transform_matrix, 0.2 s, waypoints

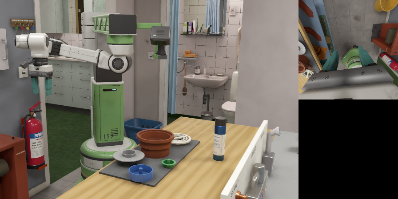R 531 -405 286, -1 0 -100, -62 -79 0, 62. Base. Camera 2078 -364 591, -93 28 -22, 29 96 1
matrix: 0.785 -0.619 -0.005 0.531 -0.619 -0.785 -0.002 -0.405 -0.003 0.005 -1.000 0.286; gripper: 0.062
base: 0.000 0.000 0.000

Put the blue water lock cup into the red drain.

matrix: 0.864 -0.504 -0.002 0.573 -0.504 -0.864 0.006 -0.366 -0.004 -0.004 -1.000 0.274; gripper: 0.028
